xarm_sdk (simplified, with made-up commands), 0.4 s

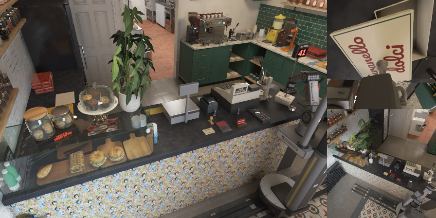R 528 -203 106, 7 -3 -100, 45 -89 6, 0. Base. Camera -896 1608 1256, 78 -25 -57, -30 -95 0
arm.set_servo_cartesian([527.7, -203.5, 106.0, 176.6, -2.8, 27.3])
arm.set_gripper_position(0)
base.move(0.0, 0.0, 0.0)

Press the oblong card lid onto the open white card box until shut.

arm.set_servo_cartesian([563.2, -252.7, 82.9, 175.7, -3.5, 28.8])
